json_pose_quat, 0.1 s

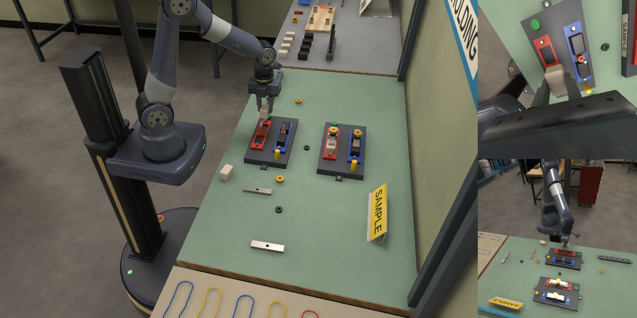R 385 223 997, 2 0 -100, 100 -6 2, 31. Base. Camera 657 -912 1816, -24 70 -67, 96 27 -6
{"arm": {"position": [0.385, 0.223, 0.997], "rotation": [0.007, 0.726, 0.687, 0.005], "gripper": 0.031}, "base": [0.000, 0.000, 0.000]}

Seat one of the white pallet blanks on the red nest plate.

{"arm": {"position": [0.371, 0.255, 0.986], "rotation": [0.001, 0.708, 0.706, 0.002], "gripper": 0.021}}
